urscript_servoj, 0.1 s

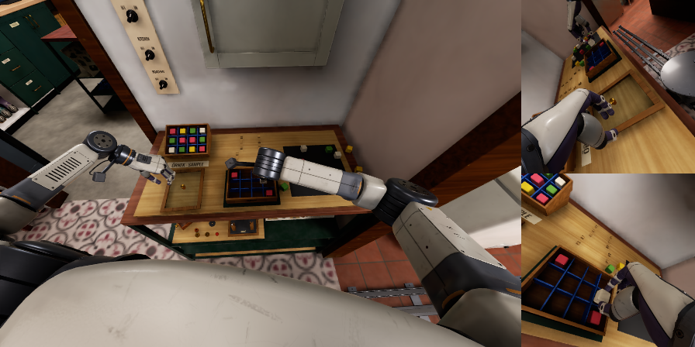R joints 59 11 -82 103 26 -91 77, 486 75 106, -3 -1 -100, 99 14 -3, 11, tips 15 28 125, 15 65 126, 6 44 68, -10 42 60, -21 40 54. L joints -6 69 -2 89 106 -72 -80, 412 459 70, 0 0 -100, -32 95 0, 25, tips 14 -27 124, 24 -67 125, 7 -67 126, -10 -40 66, -21 -39 60. Torso joints 782. Base. Camera 121 14 643, 57 11 -81, 20 -98 0
servoj([1.0339, 0.1912, -1.4347, 1.7956, 0.4574, -1.5801, 1.3503]) # right
rq_move(225) # right
set_thumb([0.015, 0.028, 0.125]) # right
set_index([0.015, 0.065, 0.126]) # right
set_middle([0.006, 0.044, 0.068]) # right
set_ring([-0.010, 0.042, 0.060]) # right
set_little([-0.021, 0.040, 0.054]) # right
servoj([-0.1046, 1.2042, -0.0357, 1.5506, 1.8474, -1.2627, -1.4040]) # left
rq_move(188) # left
set_thumb([0.014, -0.027, 0.124]) # left
set_index([0.024, -0.067, 0.125]) # left
set_middle([0.007, -0.067, 0.126]) # left
set_ring([-0.010, -0.040, 0.066]) # left
set_little([-0.021, -0.039, 0.060]) # left
set_torso([0.782])
set_base([0.000, 0.000, 0.0000])

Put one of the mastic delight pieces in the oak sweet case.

servoj([1.0246, 0.0473, -1.4706, 1.7294, 0.4355, -1.6047, 1.3697]) # right
rq_move(255) # right
set_thumb([0.016, 0.033, 0.123]) # right
set_index([0.016, 0.060, 0.124]) # right
servoj([-0.1064, 1.2043, -0.0340, 1.5508, 1.8487, -1.2623, -1.4048]) # left
rq_move(187) # left
set_thumb([0.015, -0.027, 0.124]) # left
set_index([0.024, -0.068, 0.125]) # left
